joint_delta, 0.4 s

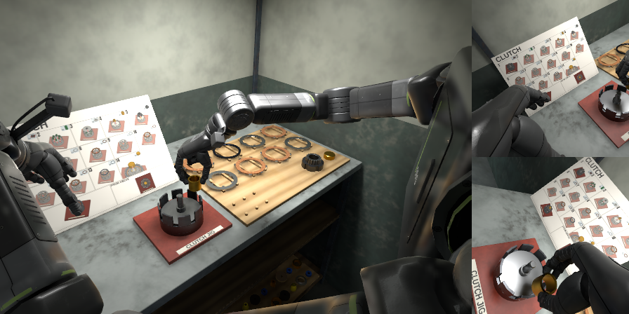R joints 58 38 -65 99 44 -67 38, 531 -128 892, -1 0 -100, 94 34 -1, 25, tips 15 27 124, 25 67 125, 6 67 125, -11 43 56, -22 42 51. L joints 57 20 -20 75 57 -89 0, 594 147 1014, -17 -30 -94, -87 49 0, 96, tips 15 12 123, 21 -106 124, 4 -106 125, -13 -107 122, -28 -104 102. Torso joints 322. Base. Camera 132 371 1349, 41 -74 -52, -87 -50 2

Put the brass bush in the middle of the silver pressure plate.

R524434490423524527428485t502521494i498490497m500490497r500500500l500500500 L499500500502500499501500 B500500500
